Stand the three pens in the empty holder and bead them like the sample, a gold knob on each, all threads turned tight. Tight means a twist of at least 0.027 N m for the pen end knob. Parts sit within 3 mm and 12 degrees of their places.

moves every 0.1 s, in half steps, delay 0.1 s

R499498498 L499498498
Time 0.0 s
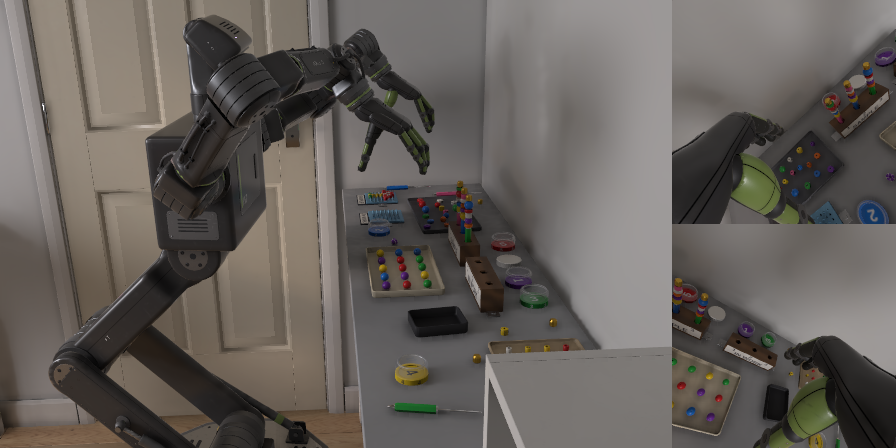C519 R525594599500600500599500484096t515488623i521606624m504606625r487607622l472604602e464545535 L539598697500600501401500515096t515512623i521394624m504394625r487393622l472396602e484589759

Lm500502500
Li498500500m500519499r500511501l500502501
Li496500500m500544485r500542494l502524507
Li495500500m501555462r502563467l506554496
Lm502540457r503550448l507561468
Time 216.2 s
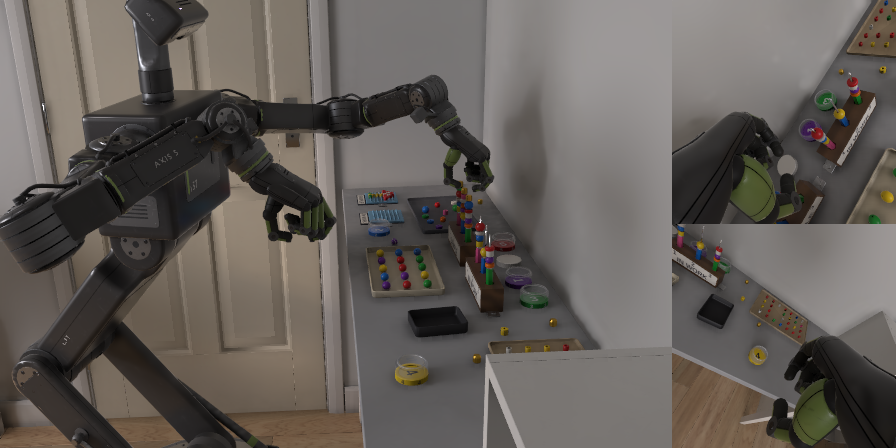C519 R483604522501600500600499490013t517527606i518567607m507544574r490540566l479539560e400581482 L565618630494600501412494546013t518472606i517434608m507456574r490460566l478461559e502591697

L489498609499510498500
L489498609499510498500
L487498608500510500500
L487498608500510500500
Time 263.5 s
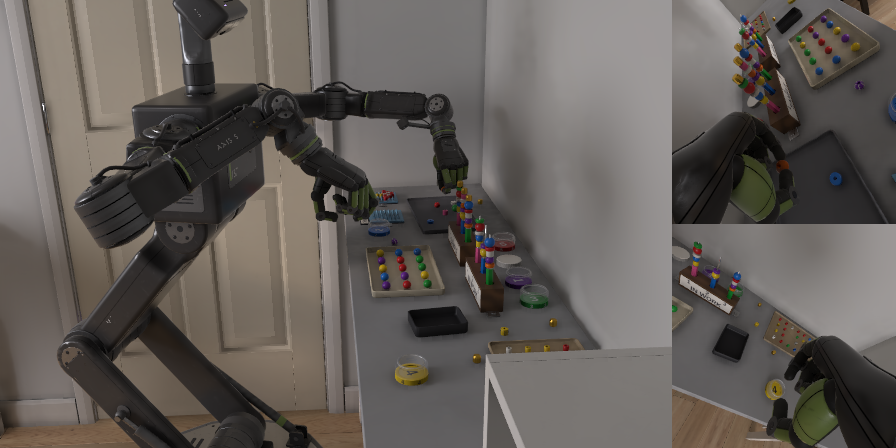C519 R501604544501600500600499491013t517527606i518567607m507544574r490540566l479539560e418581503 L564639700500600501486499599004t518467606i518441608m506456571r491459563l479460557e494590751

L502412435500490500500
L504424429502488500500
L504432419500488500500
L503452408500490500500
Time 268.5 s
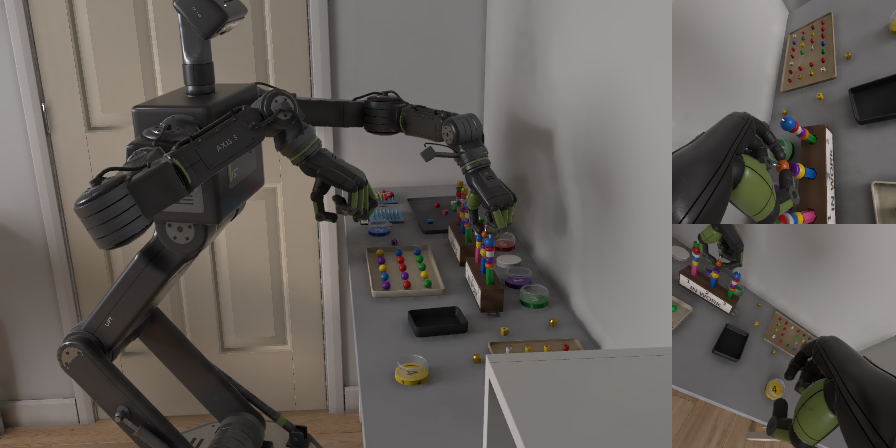C519 R500604544501600500600499491013t517527606i518567607m507544574r490540566l479539560e418581503 L570633598498600505448495585004t518467606i518441608m506456571r491459563l479460557e525587685

Lt500501500i500499500
Lt501504501i500497500
Lt501503501
Lt500501500i499497500
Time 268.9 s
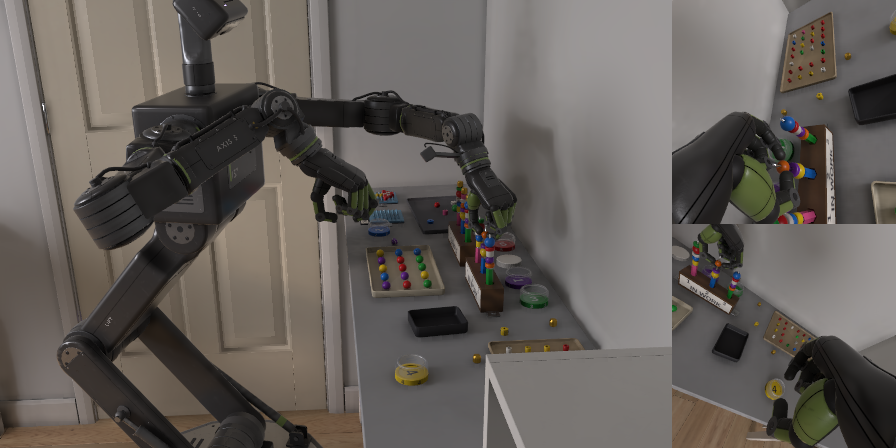C519 R500604544501600500600499491013t517527606i518567607m507544574r490540566l479539560e418581503 L570633598498600505448495585008t518470607i518439608m506456571r491459563l479460557e525587685

L498496501m500500502r500500502l500500501
L500480502m500500503l500500502
L499462504500498500500
L500440508r500501501
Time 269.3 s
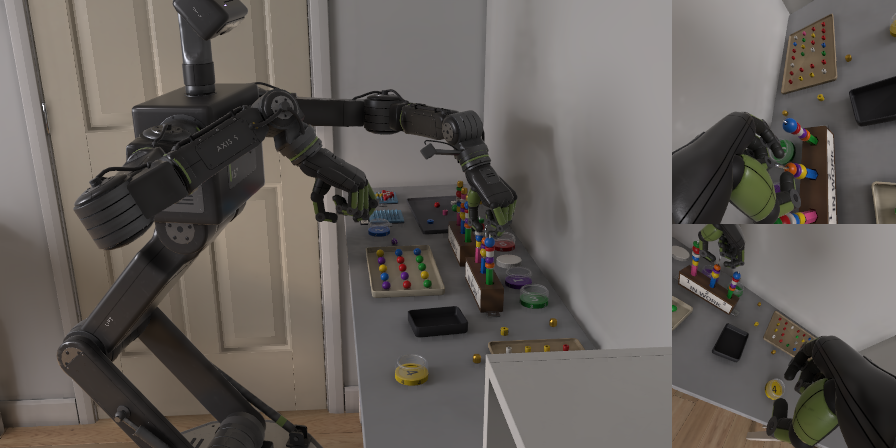C519 R500604544501600500600499491013t517527606i518567607m507544574r490540566l479539560e418581503 L570631598498600505448495585009t518470606i518436608m506457573r491459565l479461558e525586685

L500430516500494500500t500501500i500499500m500500501l500500501
L499442535500484500500r500501501
L500462558500476500500
L501476583500466500500e494478573
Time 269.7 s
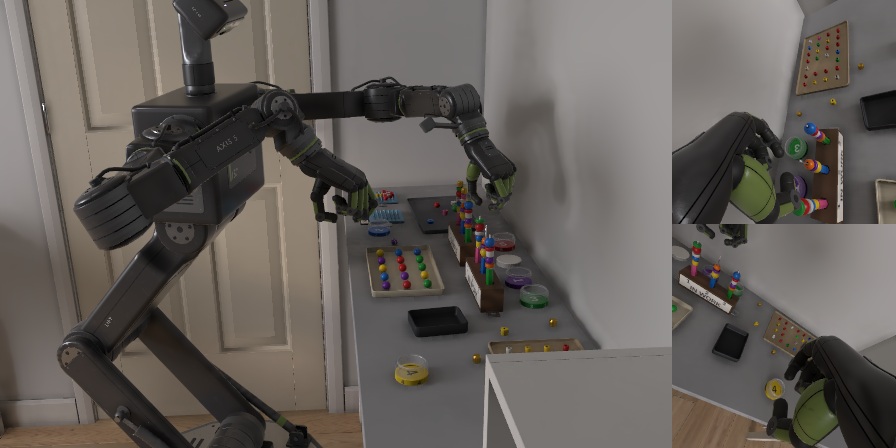C519 R500604544501600500600499491013t517527606i518567607m507544574r490540566l479539560e418581503 L570618603498600505441495580010t518471606i518435608m506457574r491460566l479461559e525580688

L502482604500456500500
L501486610500452500500
L501486610500450500500
L501486610500450500500
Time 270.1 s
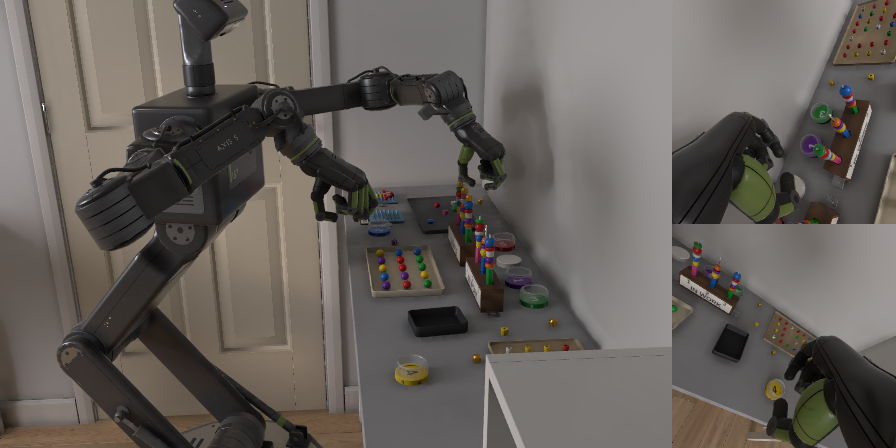C519 R500604544501600500600499491013t517527606i518567607m507544574r490540566l479539560e418582503 L571615625497600503418496556010t518471606i518435608m506457574r491460566l479461559e523576706

L502486612500450500500
L502484612500452500500e470486567
L501486610500452500500
L502488604500454500500
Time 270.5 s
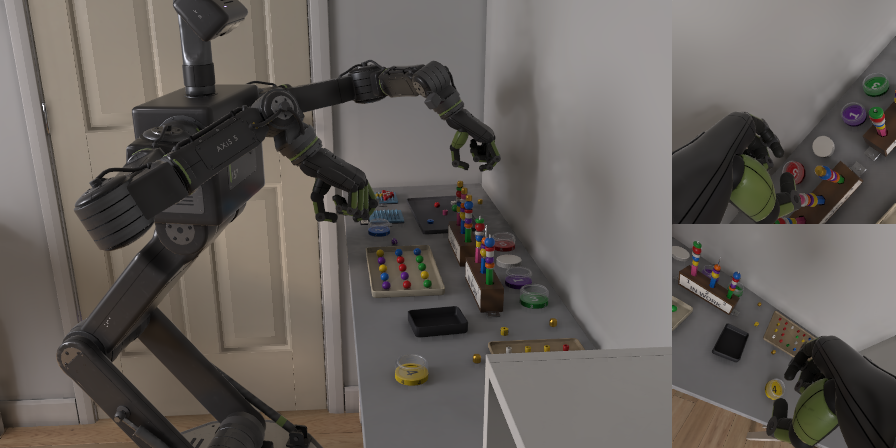C519 R500604544501600500600499491013t517527606i518567607m507544574r490540566l479539560e418582503 L572612649497600501402497522010t518471606i518435608m506457574r491460566l479461559e517574722

L502490596500458500500
L501494577500466500500
L499502560502472500500
L499516560502470500500
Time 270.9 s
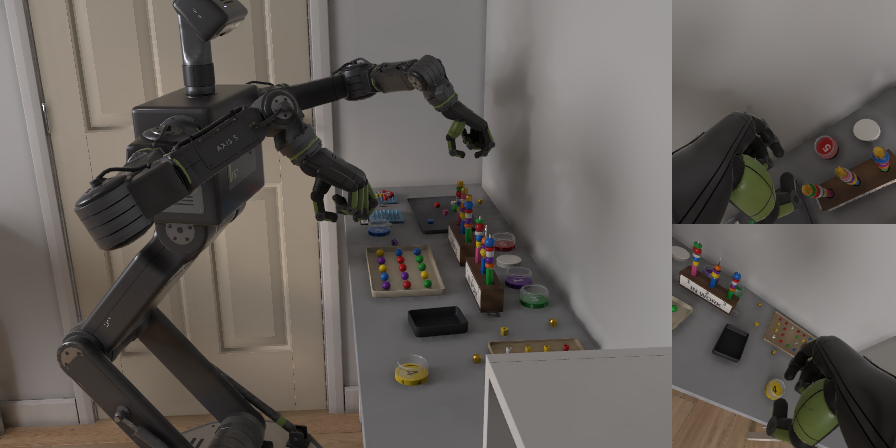C519 R500604544501600500600499491013t517527606i518567607m507544574r490540566l479539560e418582503 L573610668497600500400497492010t518471606i518435608m506457574r491460566l479461559e512574732

L500532570502466499500e480508528
L501544583502460499500e478508529
L501550593500454500500
L500554597500450500500
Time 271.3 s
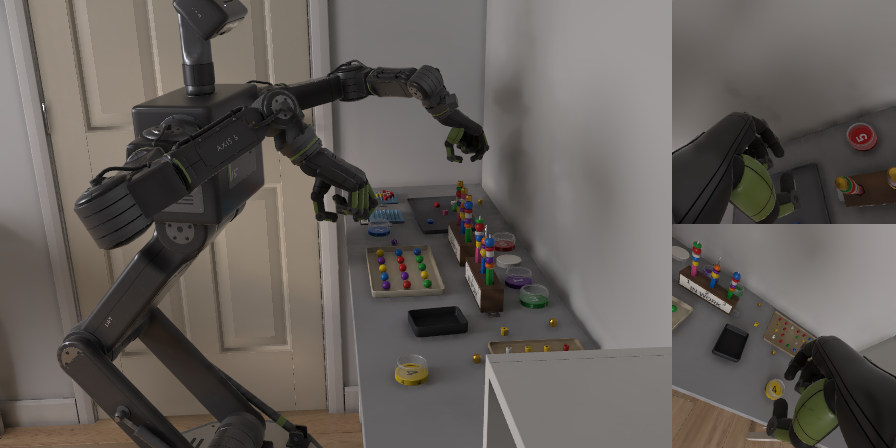C519 R500604544501600500600499491013t517527606i518567607m507544574r490540566l479539560e418581503 L574618684498600500407498464010t518471606i518435608m506457574r491460566l479461559e507576738

L500552595502450499500
L500552595502450499500
L500554595502450499500
L500554595502452500500
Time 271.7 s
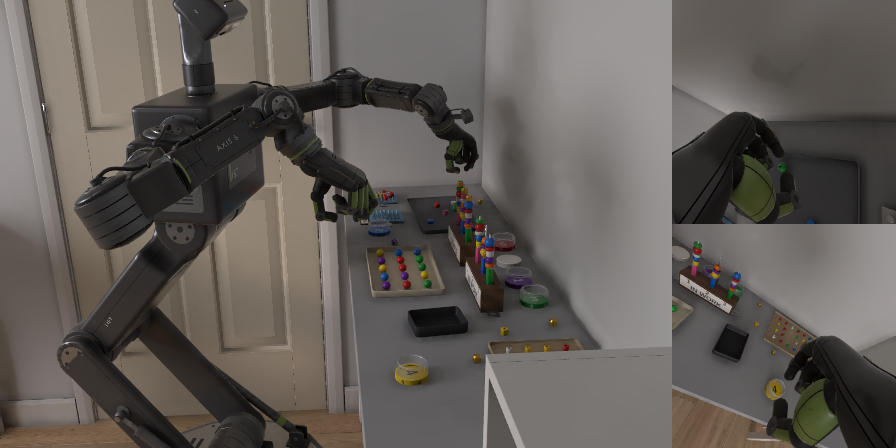C519 R500604544501600500600499491013t517527606i518567607m507544574r490540566l479539560e418581503 L575631706499600500427499432010t518471606i518435608m506457574r491460566l479461559e503581744

L500552595500452500500e492512508
L500552595500452498500e495512505
L501550593502452499500e498512501
L500548587502454499500
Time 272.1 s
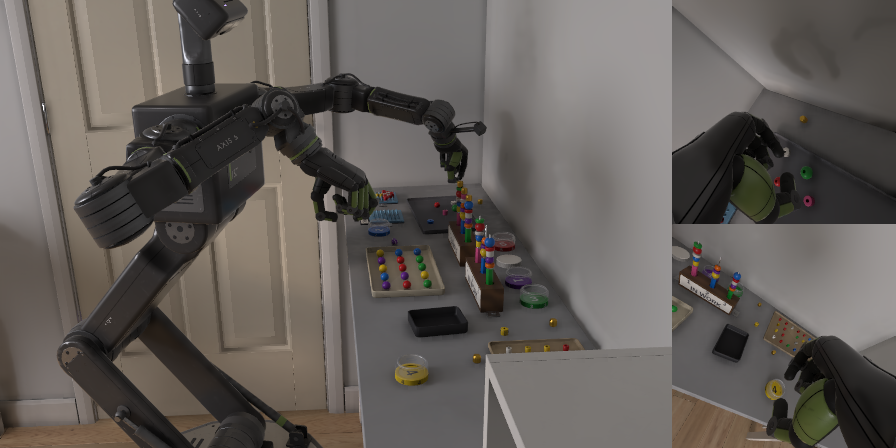C519 R500604544501600500600499491013t517527606i518567607m507544574r490540566l479539560e418581503 L576643727499600499457499410010t518471606i518435608m506457574r491460566l479461559e500584746

L501542577502460499500
L500530558500470498500
L499516535500482498500
L498506516500492498500
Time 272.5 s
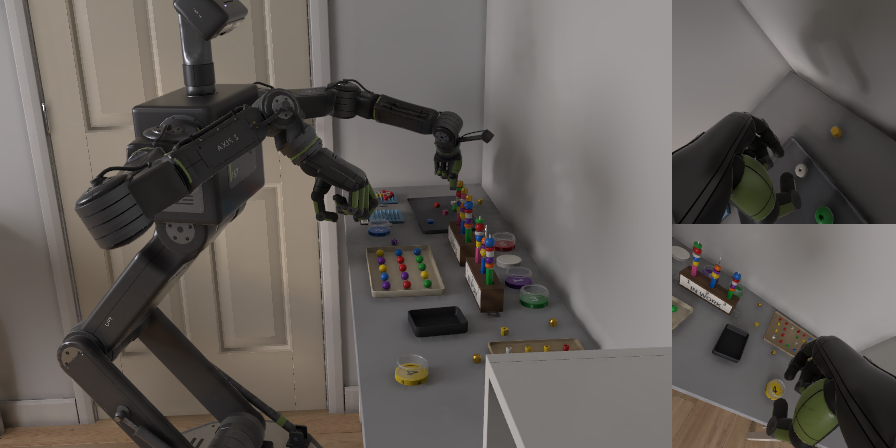C519 R501604544501600500600499491013t517527606i518567607m507544574r490540566l479539560e418582503 L576652742500600500483500401010t518471606i518435608m506457574r491460566l479461559e501588745

hold
hold
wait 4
L499498498
hold
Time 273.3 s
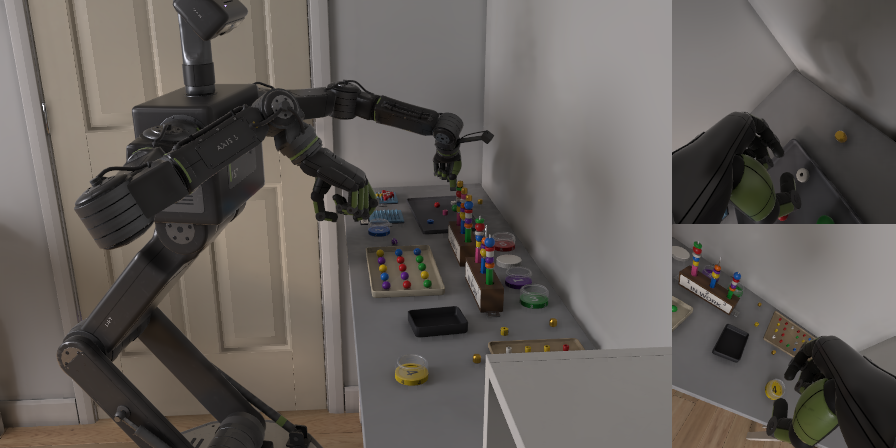C519 R501604544501600500600499491013t517527606i518567607m507544574r490540566l479539560e418582503 L576652743501600500485500401010t518471606i518435608m506457574r491460566l479461559e501588745

hold
hold
L499512498
L499528496
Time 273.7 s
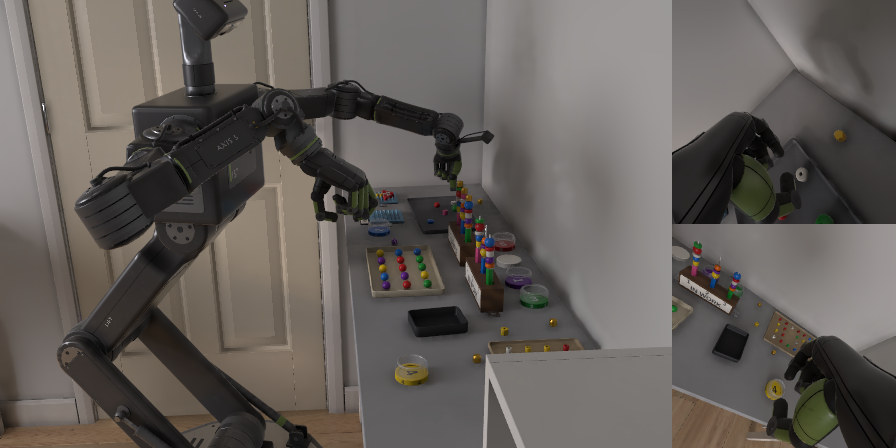C519 R501604544501600500600499491013t517527606i518567607m507544574r490540566l479539560e418582503 L576653742501600500485500401010t518471606i518435608m506457574r491460566l479461559e501588745

L499536498
L498536500
L498528500
L498518500
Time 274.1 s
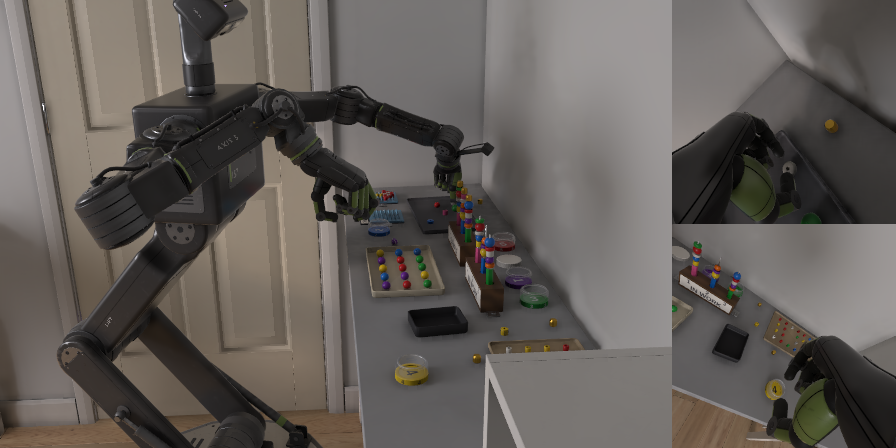C519 R501604544501600500600500491013t517527606i518567607m507544574r490540566l479539560e418582503 L576661742500600500485500401010t518471606i518435608m506457574r491460566l479461559e502591743

L498508500
hold
hold
Lt500495500i501505500
hold
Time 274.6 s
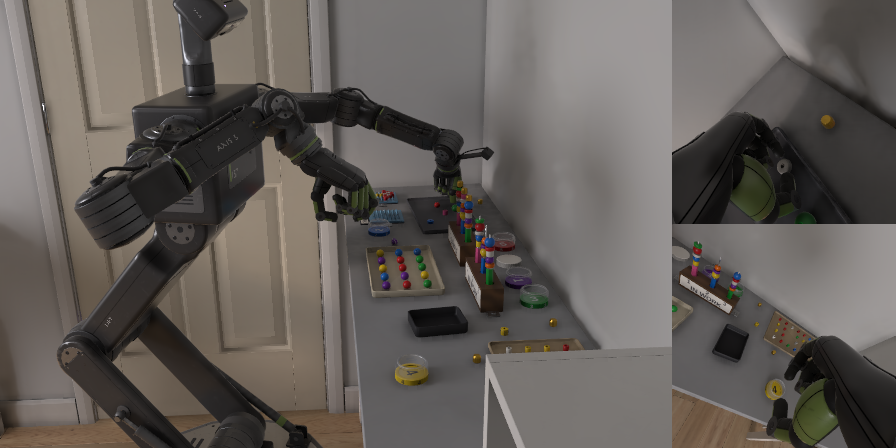C519 R500604544501600500600499491013t517527606i518567607m507544574r490540566l479539560e418582503 L577663742501600500485500401010t518471606i518435608m506457574r491460566l479461559e503593743

Li501505500
Lt500501500i500501500
Li500501499m500500499r499499499l500500499
Lt500501499m500500498r499499498
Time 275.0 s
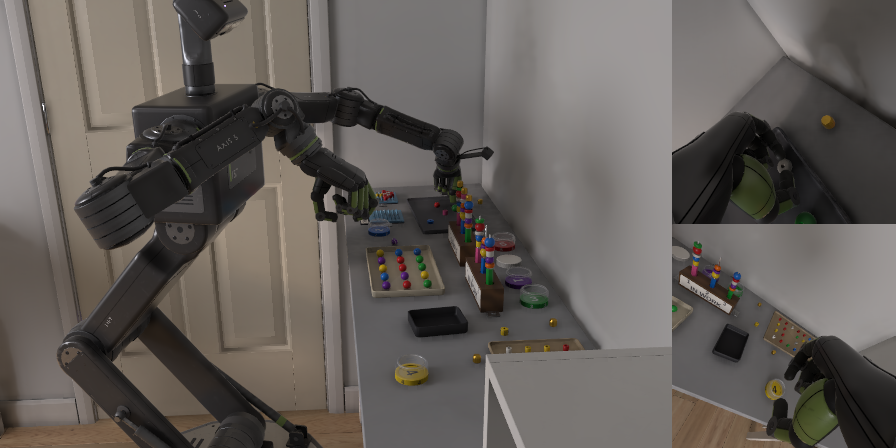C519 R500604544501600500600499491013t517527606i518567607m507544574r490540566l479539560e418582503 L576663742501600500485500401006t518468607i518439608m506457574r491460566l479461559e503593743

Lt500499499i500502499
Ll500500499
Lm500500499r500500499
hold
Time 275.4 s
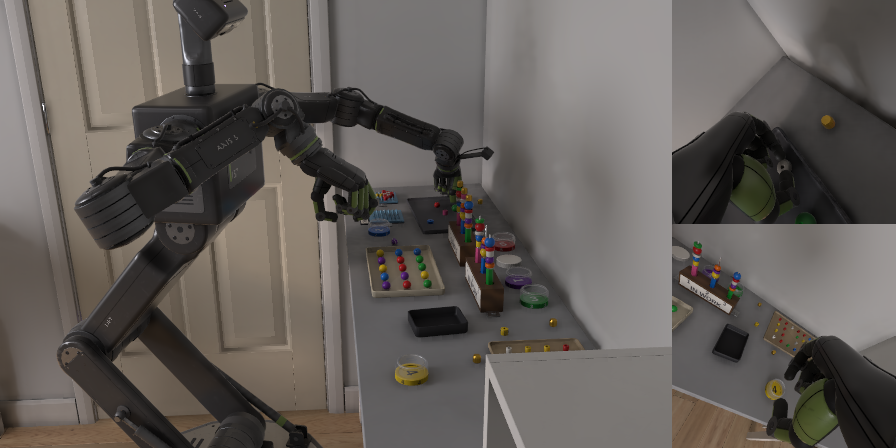C519 R500604544501600500600499491013t517527606i518567607m507544574r490540566l479539560e418582503 L577663742501600500485500401006t518468606i518440608m506457572r490459564l478460558e503593743

hold
L500496502
hold
L498496500
hold
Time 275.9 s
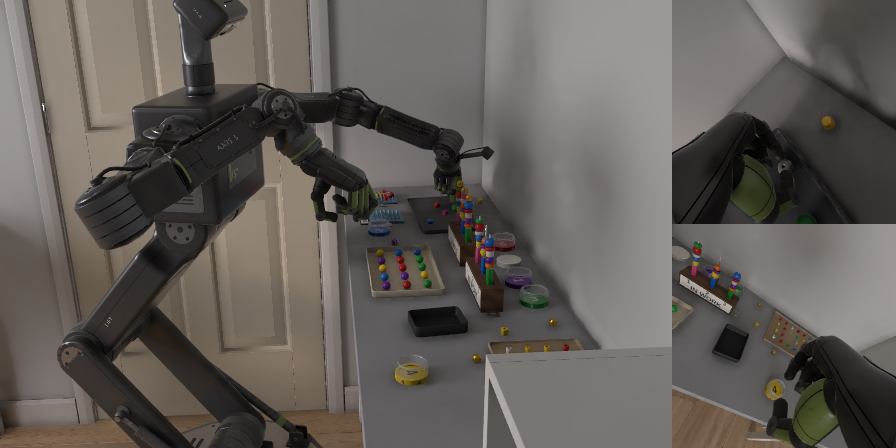C519 R501604544501600500600499491013t517527606i518567607m507544574r490540566l479539560e418582503 L577663742501600500485500401005t518468606i518440608m507457571r490460564l478460558e503592743

hold
hold
L498486500
L498472500
L498454500
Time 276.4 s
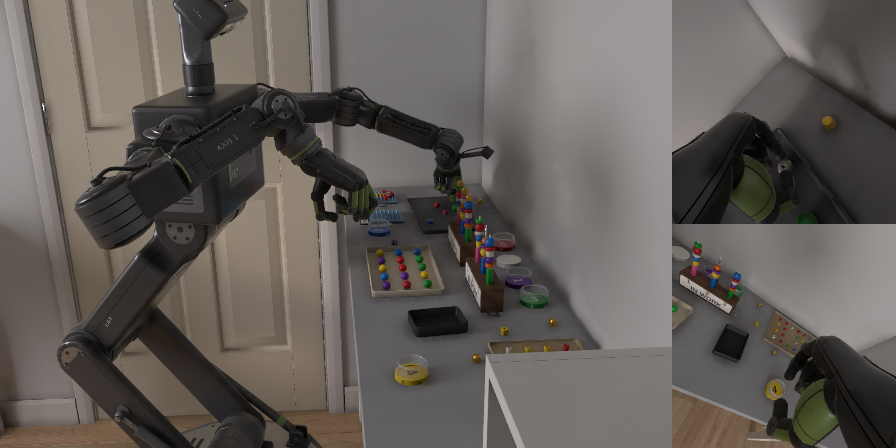C519 R501604544501600500600499491013t517527606i518567607m507544574r490540566l479539560e418582503 L577662742501600500485500401005t518468606i518440608m507457571r490460564l478460558e502592743

L500440494
L498432475500506500500e497472505
L497428454500514502500
L497436431501522502500
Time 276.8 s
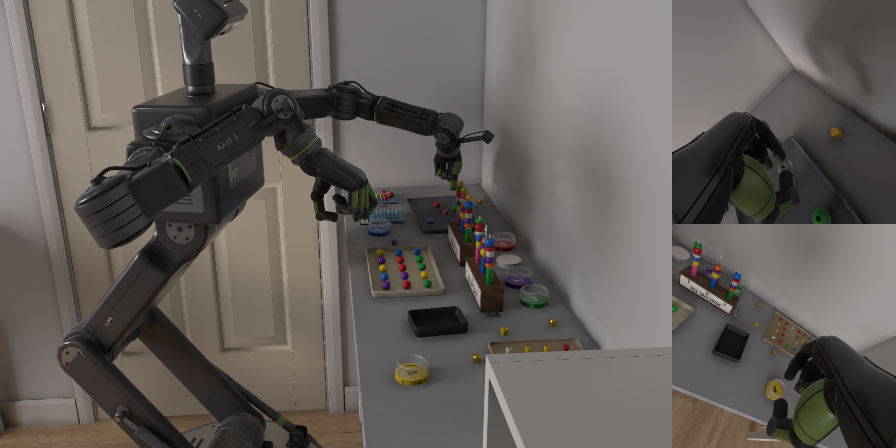C519 R500604544501600500600500491013t517527606i518567607m507544574r490540566l479539560e418581503 L576650740501600500483500402005t518468606i518440608m507457571r490460564l478460558e501588745

L496446412502528500500
L496446404500530500500
L496446402500530500500e519480482
L494448403500530500500e522480479
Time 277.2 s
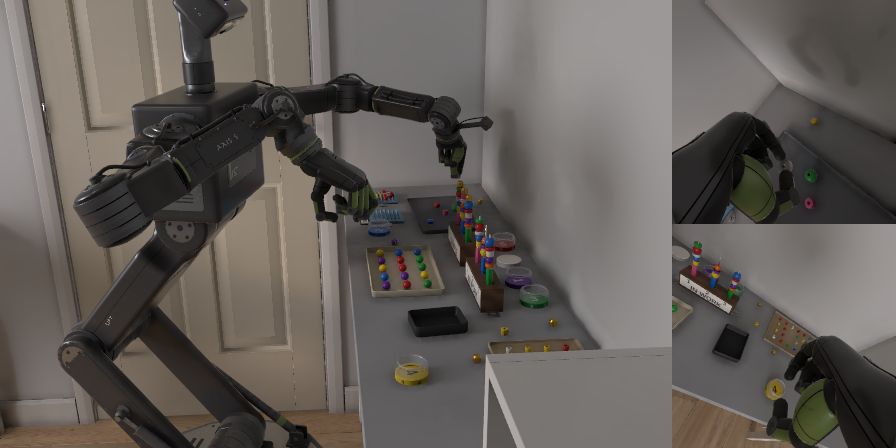C519 R501604544500600500600500491013t517527606i518567607m507544574r490540566l479539560e418581503 L576637722500600501464501407005t518468606i518440608m507457571r490460564l478460558e503584743

L495448406500530502500e521478474
L496446404498530501500
L495448406500530500500
L495450406500530500500
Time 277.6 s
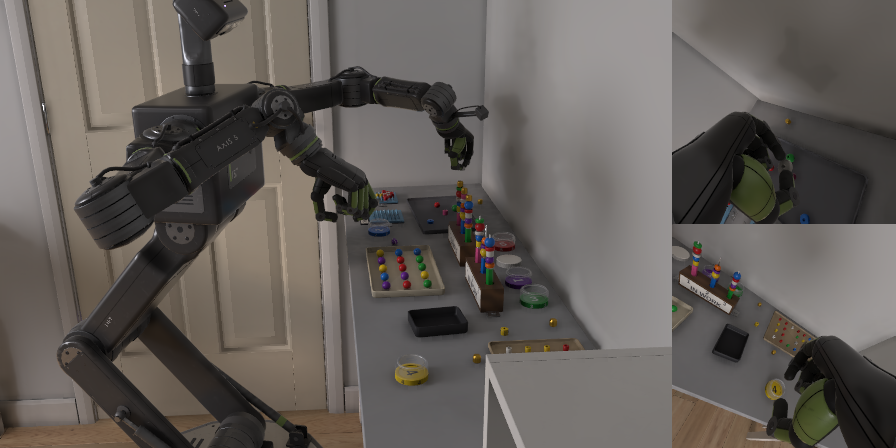C519 R500604544501600500600499491013t517527606i518567607m507544574r490540566l479539560e418582503 L575626701500600501443501418005t518468606i518440608m507457571r490460564l478460558e509579737

L497450408500530500500
L496458418500526500500
L497468433498520500500
L496482443498518501500e516486469
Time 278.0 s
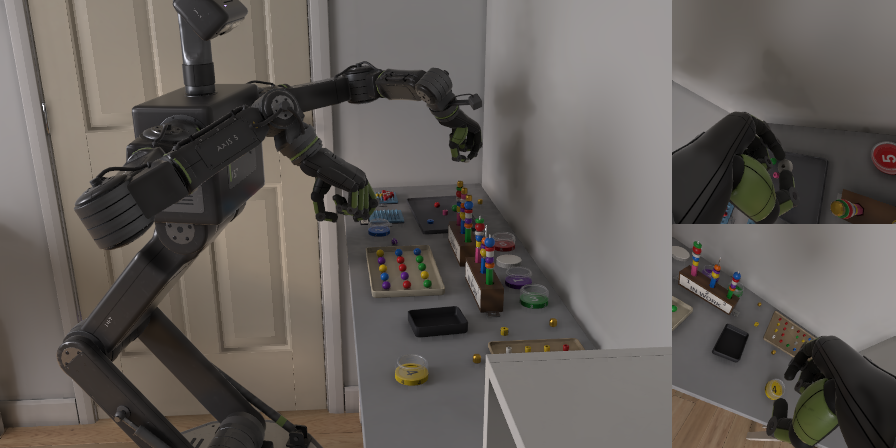C519 R501604544501600500600499491013t517527606i518567607m507544574r490540566l479539560e418581503 L574615680501600502427501432005t518468606i518440608m507457571r490460564l478460558e514576728

L496494445500516500500e514486471
L498502429500520500500
L496508410500526500500
L495508398498528500500
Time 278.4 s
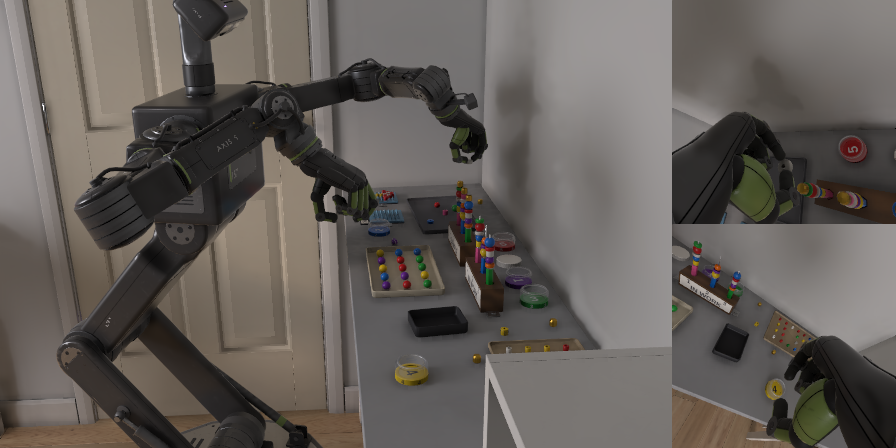C519 R500604544501600500600500491013t517527606i518567607m507544574r490540566l479539560e418582503 L573614666500600501418501443005t518468606i518440608m507457571r490460564l478460558e518573720

L494510395500530500500
L496508396500530500500
L496510396498530500500e515498434
L494510395498530500500
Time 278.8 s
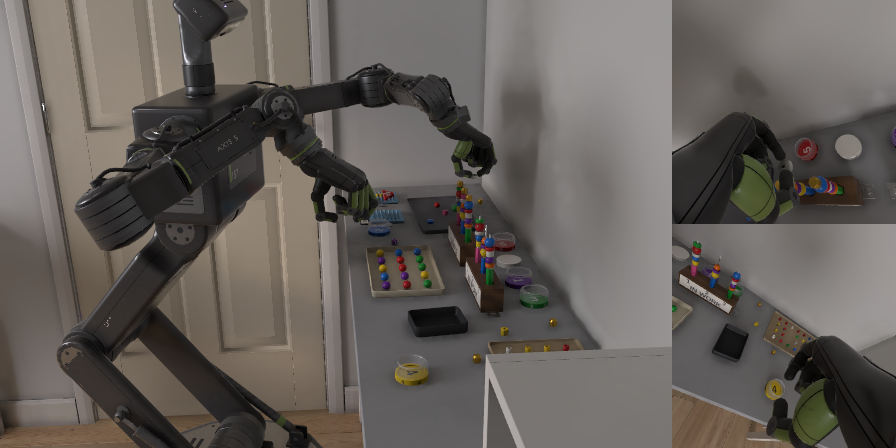C519 R501604544501600500600499491013t517527606i518567607m507544574r490540566l479539560e418582503 L572616643500600502407501463005t518468606i518440608m507457571r490460564l478460558e523575706

L494508395499530498500
L496508396499530498500
L497510398500530500500
L495508406500528500500e498500427
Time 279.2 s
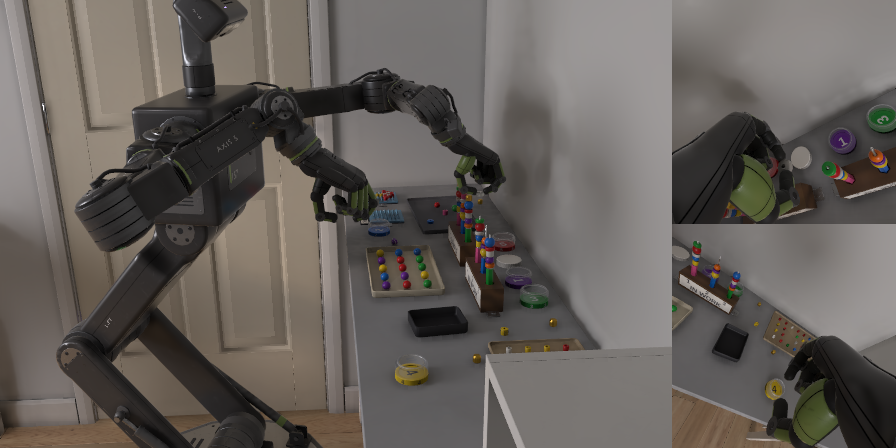C519 R500604544501600500600499491013t517527606i518567607m507544574r490540566l479539560e419582502 L571619619501600501401501485005t518468606i518440608m507457571r490460564l478460558e525575690

L496506418499524498500
L497504441499518498500
L497502464498512500500
L498498483
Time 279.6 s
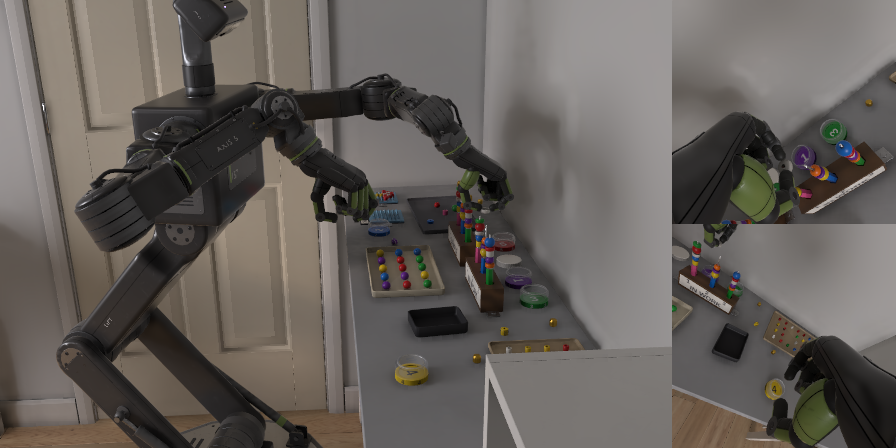C519 R500604544501600500600499491013t517527606i518567607m507544574r490540566l479539560e419582502 L570621600501600502400501504005t518468606i518440608m507457571r490460564l478460558e524576676

L499498498
hold
hold
hold
hold
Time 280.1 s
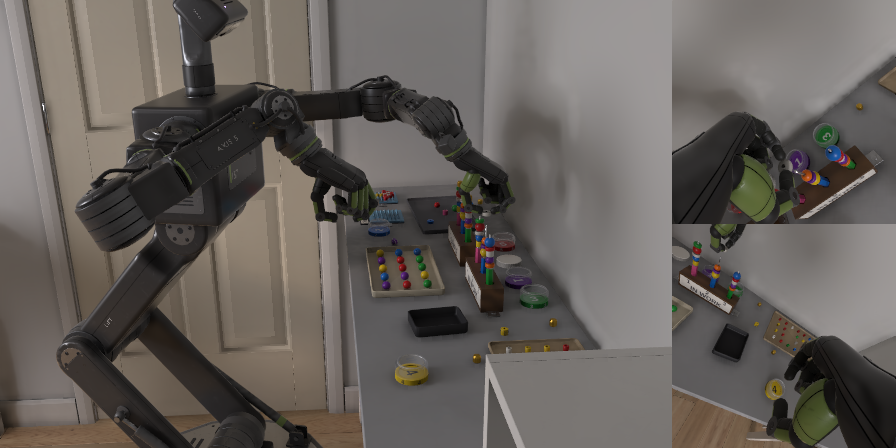C519 R500604544501600500600499491013t517527606i518567607m507544574r490540566l479539560e419582502 L570621598501600501400501506005t518468606i518440608m507457571r490460564l478460558e524577674

L499498506
hold
hold
hold
L498504501
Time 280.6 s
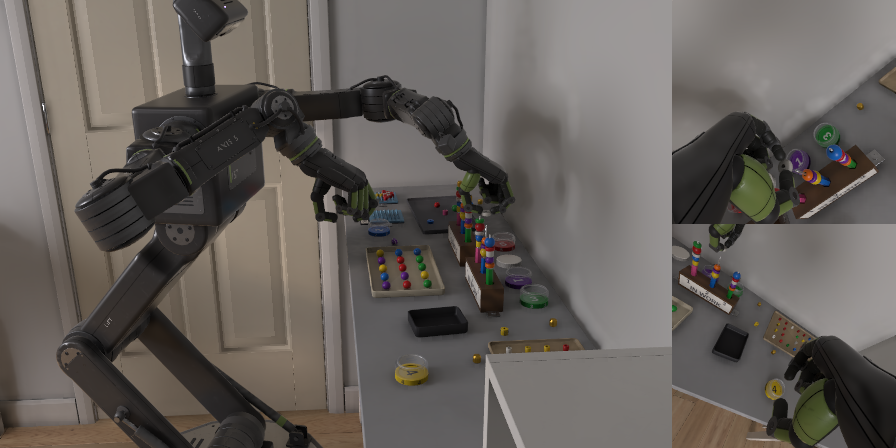C519 R500604544501600500600499491013t517527606i518567607m507544574r490540566l479539560e419582502 L570621598501600501400501506005t518468606i518440608m507457571r490460564l478460558e524577675

L498510500
L498514500
L498512501
L497510503
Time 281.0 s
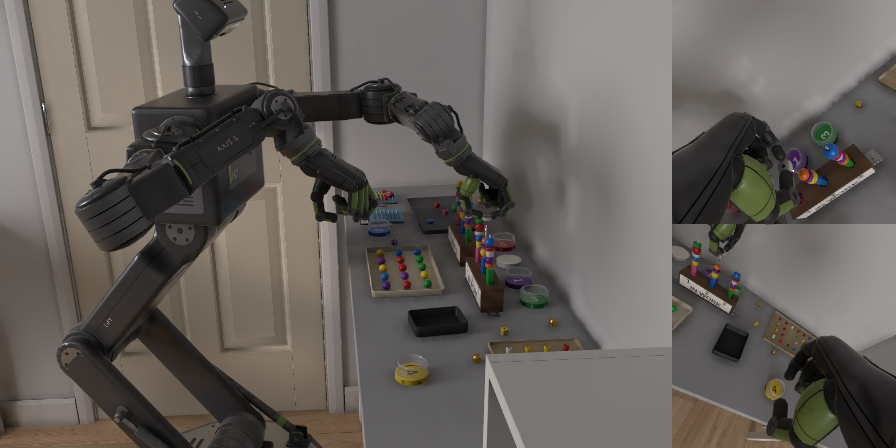C519 R500604544501600500600499491013t517527606i518567607m507544574r490540566l479539560e419582502 L570624598501600501400501506005t518468606i518440608m507457571r490460564l478460558e524578674

L499508504
L501506504
L502506507
L500506506
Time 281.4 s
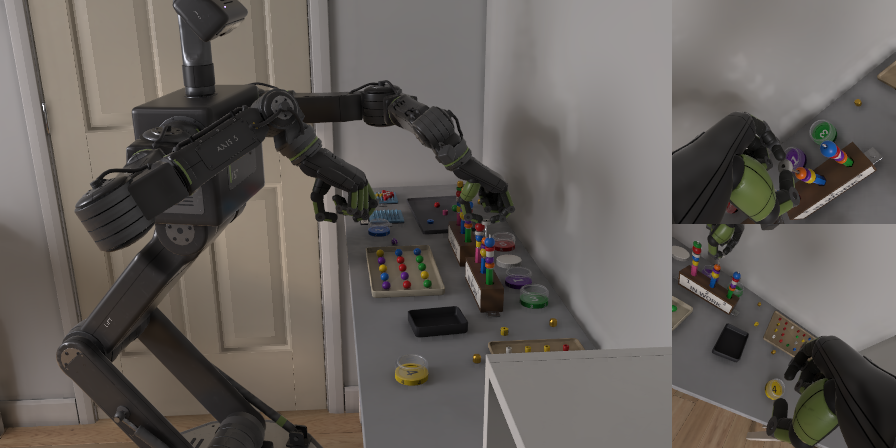C519 R500604544501600500600499491013t517527606i518567607m507544574r490540566l479539560e419582502 L570626598501600501400501506005t518468606i518440608m507457571r490460564l478460558e524579674

L499506504
L498512501
L498518501
L498520501
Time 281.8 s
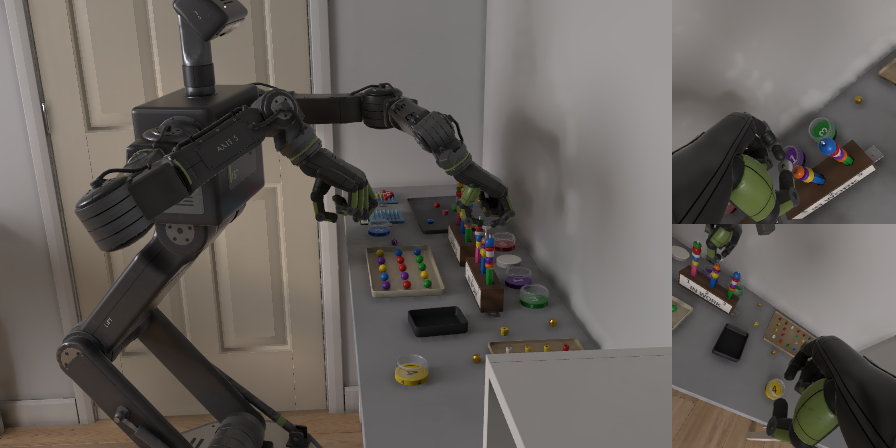C519 R500604544501600500600499491013t517527606i518567607m507544574r490540566l479539560e419582502 L570629598501600501400501506005t518468606i518440608m507457571r490460564l478460558e524581675

L498520501
L498512501
hold
hold
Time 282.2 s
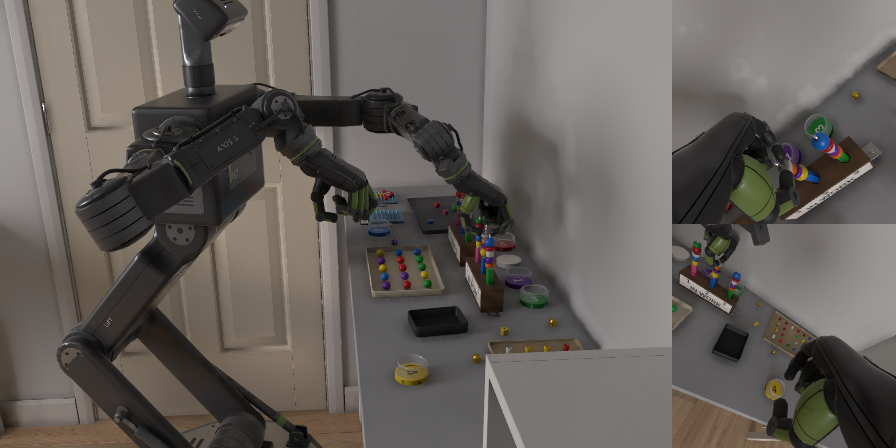C519 R500604544501600500600499491013t517527606i518567607m507544574r490540566l479539560e419582502 L570632598501600501400501506005t518468606i518440608m507457571r490460564l478460558e524583675

Lt499500500
Lt499500500i500501500
Lt500501500i500499500
Lt501504501i500496500
Lt500503500i499495500
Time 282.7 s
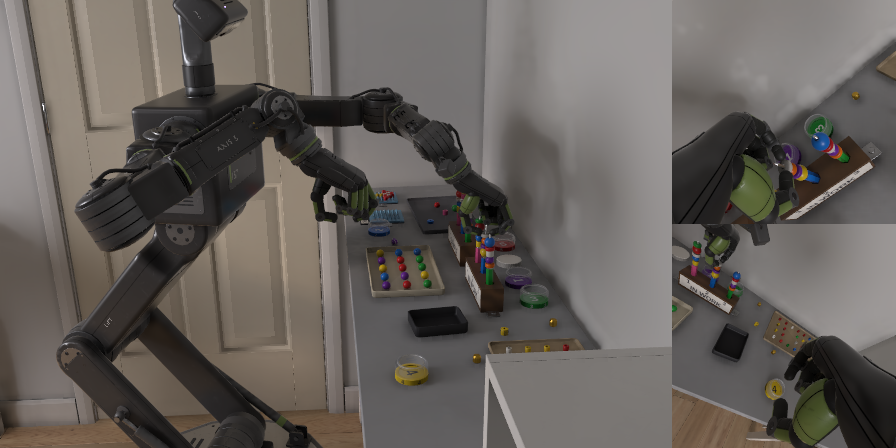C519 R500604544501600500600499491013t517527606i518567607m507544574r490540566l479539560e419582502 L570632598501600501400501506006t517468606i518440608m507457571r490460564l478460558e524583675

Lm500500501r500500501l500500501
L498494501m500500502r500500502
L498482501
L499464504m500500502l501500501e500478500
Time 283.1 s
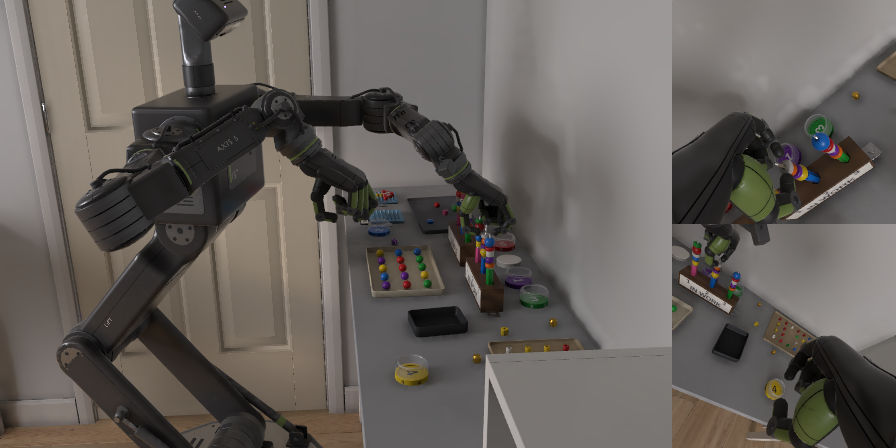C519 R500604544501600500600499491013t517527606i518567607m507544574r490540566l479539560e419582502 L570632598501600501400501506011t517471606i517435608m507457572r490460565l478460558e524583675

L500446508r500500501e500464500
L498436514500504500500
L497450534500510500500
L498460555500514500500i500501500
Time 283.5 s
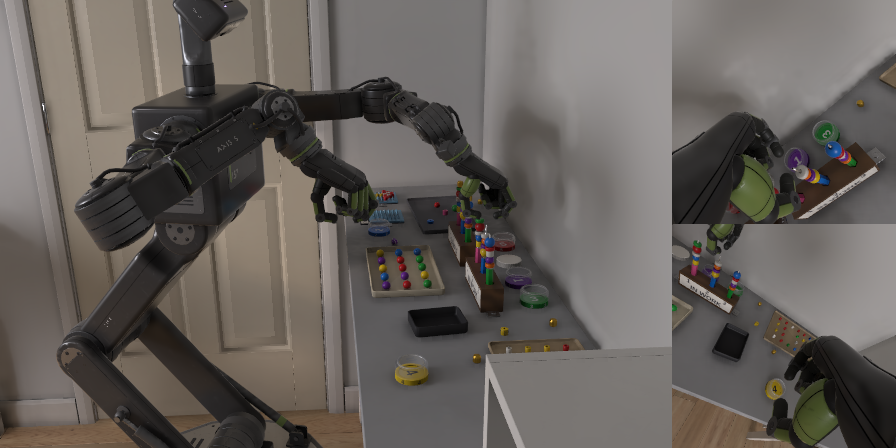C519 R500605544500600500600500491013t517527606i518567607m507544574r490540566l479539560e418582503 L570622599501600502400501507011t517471606i517435608m507457574r490460566l479460559e524577676

L496482580500520502500t500497499i500503499m500500499r500500499
L496492596498526500500t500499500i500501500m499500500r501500500
L494498604498528500500t501497499i501503499m500500499r500500499
L493498606500528502500t500500501i500501500m500500501r500500501e479506612
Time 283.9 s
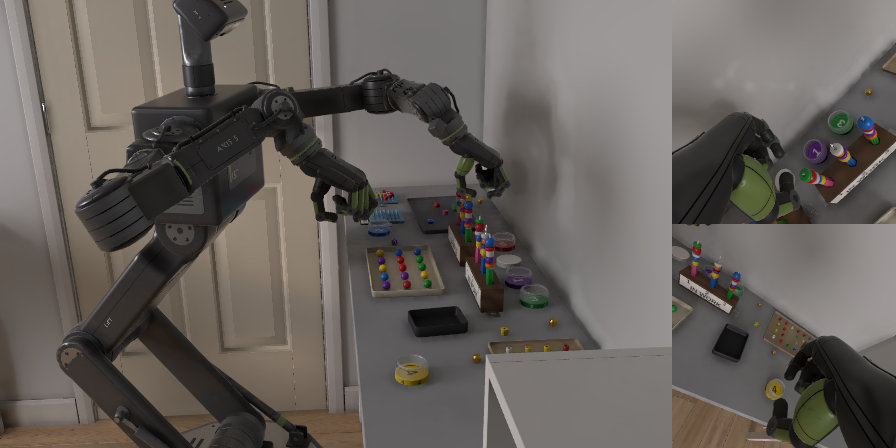C519 R501604544501600500600499491013t517527606i518567607m507544574r490540566l479539560e419582502 L570617615502600501403501522009t517470606i518436608m506457574r490460566l479460559e525576696

L494498604500528502500t500498500i500503499m500499500r500500499e471504604
L496496604500528500500t500500501i500500501m500500501r500500501e460504605
L495500606500528500500i500499500
L496496604500528500500t500501500
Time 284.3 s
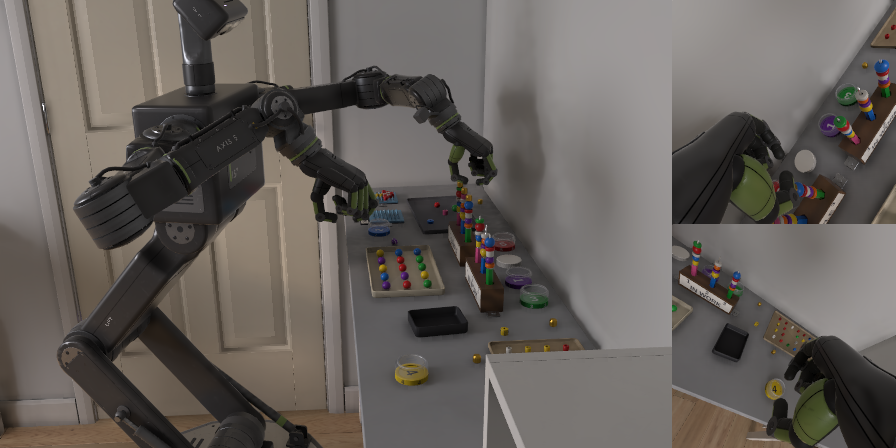C519 R500605544501600500600500491013t517527606i518567607m507544574r490540566l479539560e418582503 L570617638501600501410501543007t518468606i518438607m506456574r490460566l479460559e518578721

L496496604500528502500
L495498606500528502500
L496500604500528500500
L496504604500530500500e446504556
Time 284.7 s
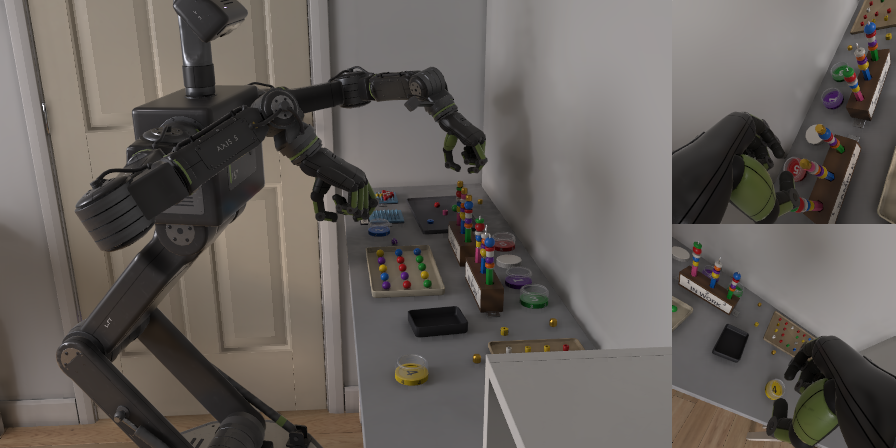C519 R500604544501600500600499491013t517527606i518567607m507544574r490540566l479539560e419582502 L569617661501600500421501561008t518469606i518437607m506457574r490460566l479460559e507580739

L494512602500530500500
L495522600502530499500
L496536596502530499500
L497544592500532500500
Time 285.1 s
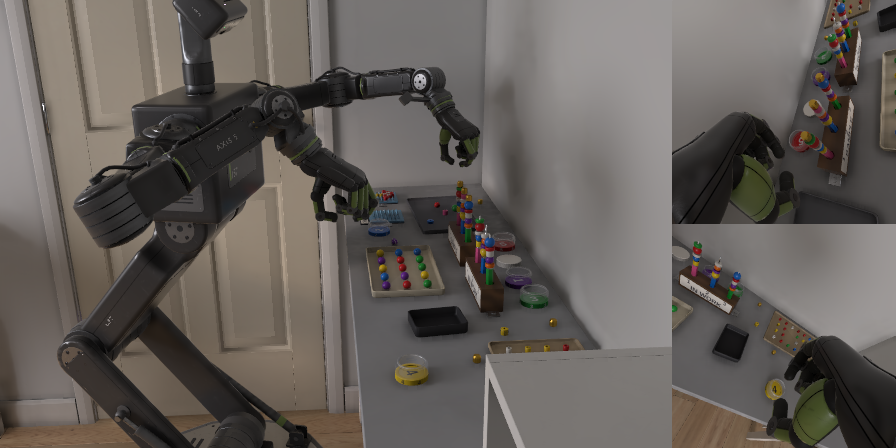C519 R500604544501600500600500491013t517527606i518567607m507544574r490540566l479539560e418581503 L569620684501600500437500578008t518469606i518437607m506457574r490460566l479460559e496582750

L496554586500532500500
L494564579502530500500
L496572573502528500500
L497572569502528499500
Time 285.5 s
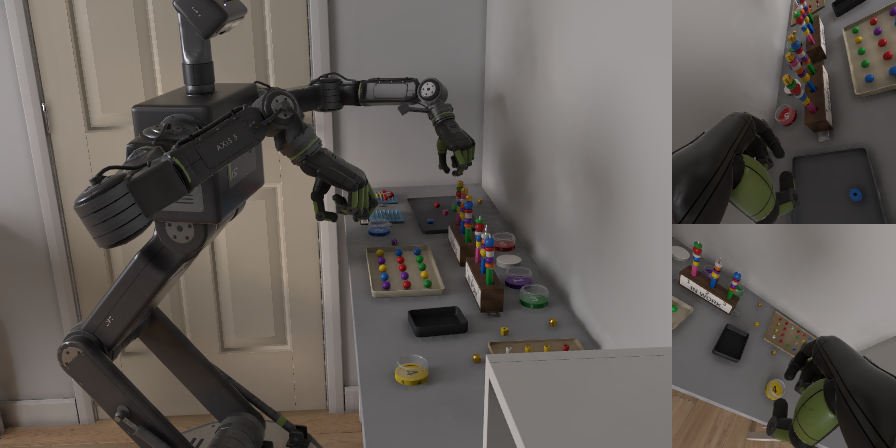C519 R500604544501600500600499491013t517527606i518567607m507544574r490540566l479539560e418581503 L568632703500600500457500590008t518469606i518437607m506457574r490460566l479460559e491586754

L497568561502528499500
L495558550500524500500
L496544538500516500500
L497526526502510499500e510500494
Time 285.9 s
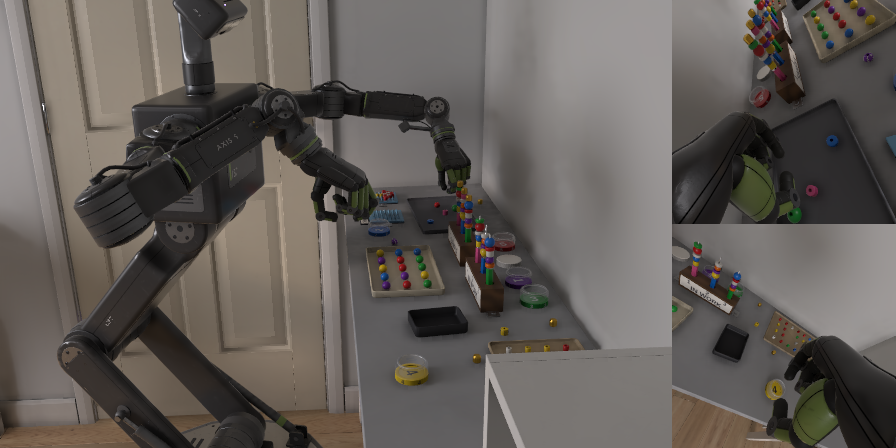C519 R501604544501600500600499491013t517527606i518567607m507544574r490540566l479539560e418581503 L568648717500600499475501597008t518469606i518437607m506457574r490460566l479460559e492591752

L497510512502506499500e505496497
hold
hold
hold
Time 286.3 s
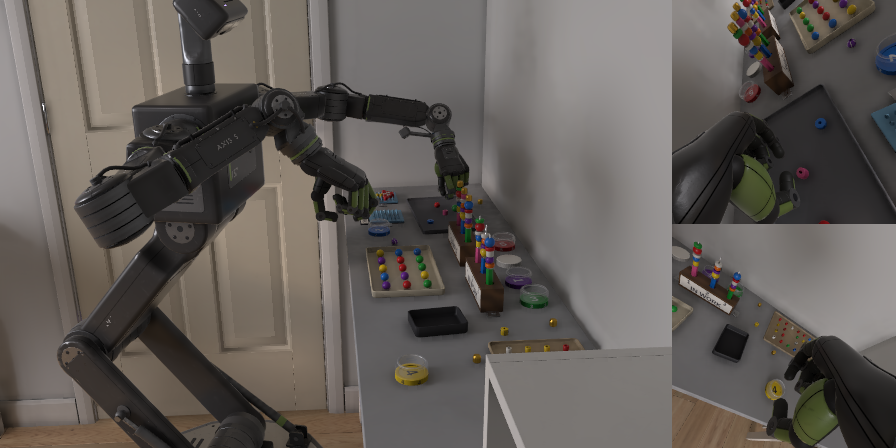C519 R501604544501600500600499491013t517527606i518567607m507544574r490540566l479539560e418581503 L568652720501600500480500598008t518469606i518437607m506457574r490460566l479460559e493591751

hold
hold
L499496498
hold
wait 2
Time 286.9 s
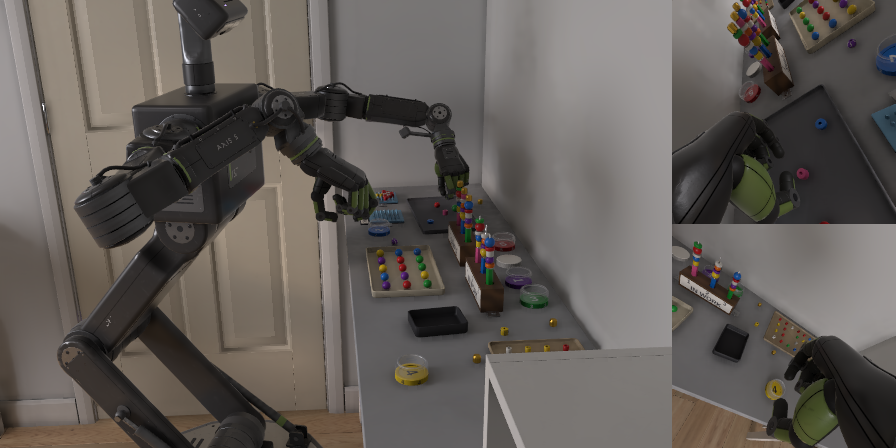C519 R501604544501600500600499491013t517527606i518567607m507544574r490540566l479539560e418581503 L568651720501600500480500598008t518469606i518437607m506457574r490460566l479460559e493591751

L496514499
L496530501
L495540503
L496542501
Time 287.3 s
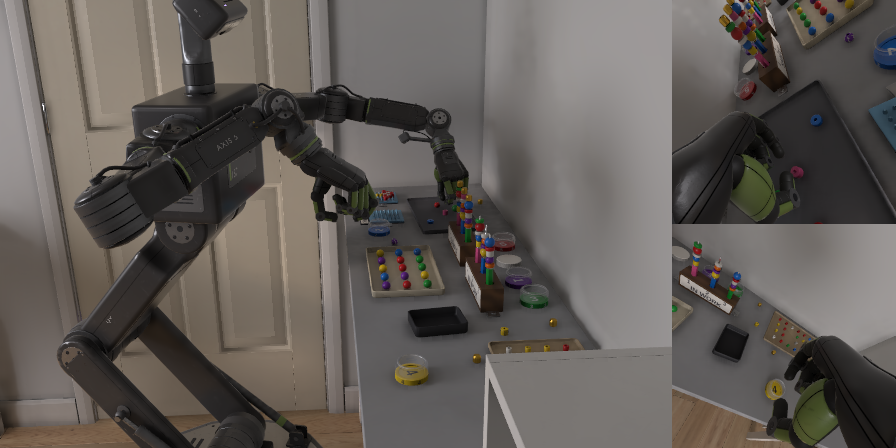C519 R500604544501600500600499491013t517527606i518567607m507544574r490540566l479539560e418581503 L568656720501600500480500598008t518469606i518437607m506457574r490460566l479460559e493592751

L498532500
L498520500
hold
L498500500
